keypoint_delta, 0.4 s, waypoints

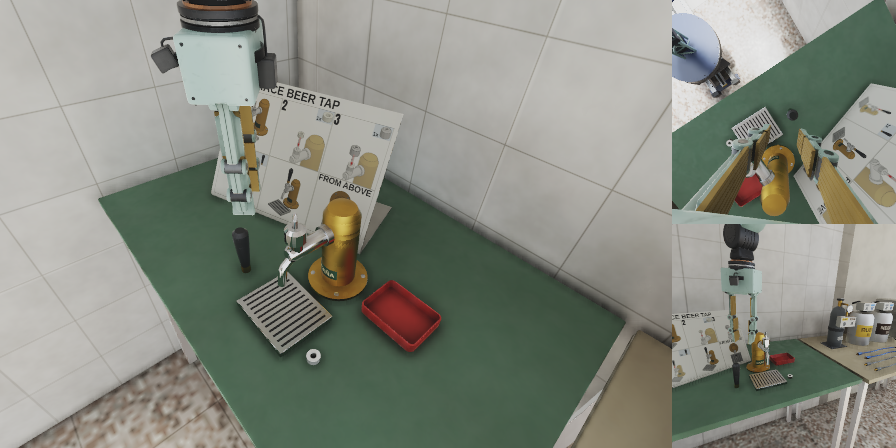R -131 343 479, 0 100 1, -3 0 100, 52. Camera 558, 3 65 76, 100 -4 0

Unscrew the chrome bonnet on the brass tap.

R526475481457500512543500487
